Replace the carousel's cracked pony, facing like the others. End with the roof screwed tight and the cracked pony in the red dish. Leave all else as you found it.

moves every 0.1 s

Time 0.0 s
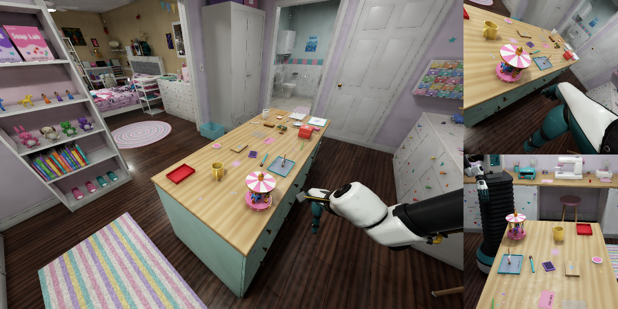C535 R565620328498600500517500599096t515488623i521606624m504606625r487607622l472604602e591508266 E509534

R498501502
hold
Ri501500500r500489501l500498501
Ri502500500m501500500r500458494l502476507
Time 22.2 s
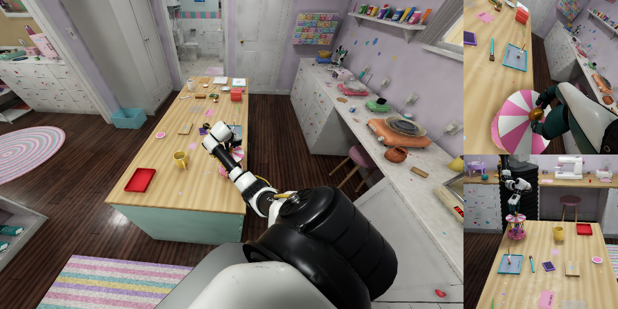C547 R498652403498600500561501579032t515523624i524570625m506570625r490540566l479539559e519620312 E456547

R499500498499555499500t500504500i500496500m500495500
R499500498499548499500
R500499498499541499500t500504500i500496500m500495500
R500500497499536499500t500499500i500496500m500495500
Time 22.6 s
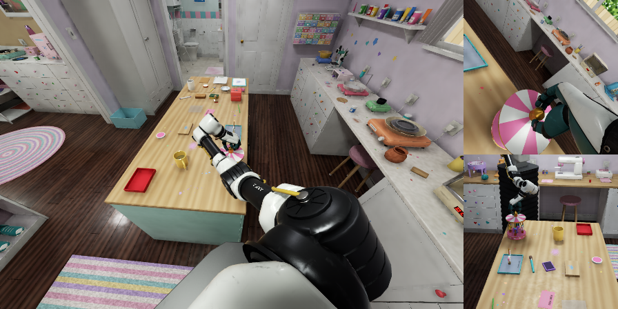C547 R498652403499600501596501528026t515526624i524567625m506566625r490540566l479539559e503607322 E456547

R500500498499523499500t500498500i500496500m500495500
R499500498499508500500i500495500m501500500
R499500498500499500500i500495500
R499500498500495500500t500501500i499500500m500498499
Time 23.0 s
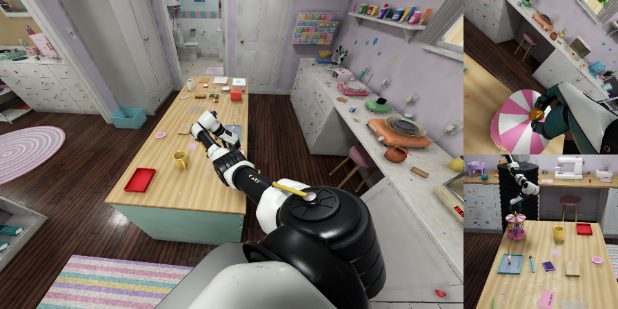C547 R498652403500600500600500503024t515524624i525562626m507565626r490540566l479539559e499600325 E456547

R499500499500485500500t501508499i499497499m499494499r500500499l500500499
R499500499500471500500t501515497i498494498m499492498r500500497l500500498
R500500499500462500500t501517495i499491497m499490496l500500497
R500500499500455500500t500515496m500491496r500500497
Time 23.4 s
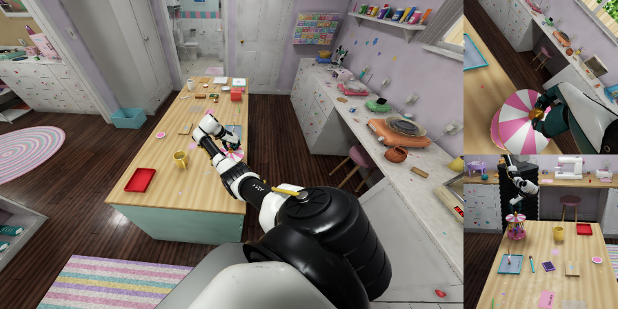C547 R498652403500600500593500537020t516528624i524562626m506563626r490540564l479539557e506611319 E456547

R500500499500448500500t500516496i499490497m500490496r500500497l501501498
R500500499500443501500r500500497l501501498
R500500499500443501500r500500497l501501498
R499500499501444500500
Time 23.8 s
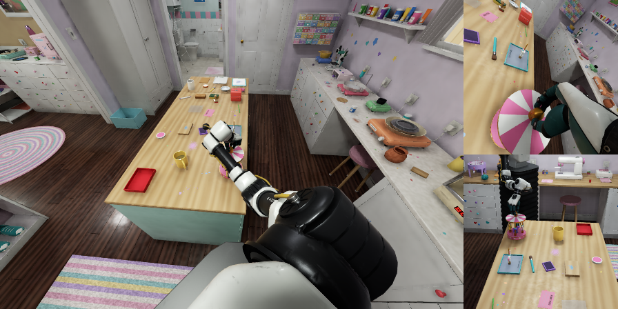C547 R498652403500600499541501591019t516528624i525561625m506562625r490540560l479540554e525622311 E456547

R499500499501443500500t500517495r500501497l500500498
R499500499500443501500
R500500499499443501500
R500500499500446501500r500501498l500501499
